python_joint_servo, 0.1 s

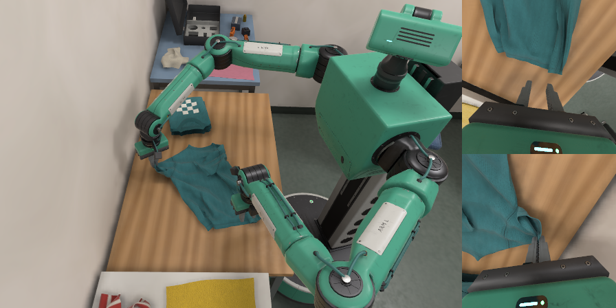R joints 90 26 -109 67 -85 70 -70, 739 -200 58, 6 0 -100, 94 35 5, 3. L joints 93 37 -107 121 85 -76 2, 461 120 99, 0 0 -100, -99 -13 0, 31. Torso joints 625. Base. Camera 684 582 999, -20 -62 -76, -97 25 5
right.servo_j([1.567, 0.457, -1.902, 1.166, -1.478, 1.218, -1.225])
right.gripper.move(0.003)
left.servo_j([1.630, 0.641, -1.860, 2.109, 1.478, -1.333, 0.027])
left.gripper.move(0.031)
torso.move(0.625)
base.move(0.000, 0.000, 0.000)

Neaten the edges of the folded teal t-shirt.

right.servo_j([1.567, 0.457, -1.902, 1.165, -1.477, 1.219, -1.225])
right.gripper.move(0.001)
left.servo_j([1.606, 0.615, -1.871, 2.135, 1.443, -1.324, 0.069])
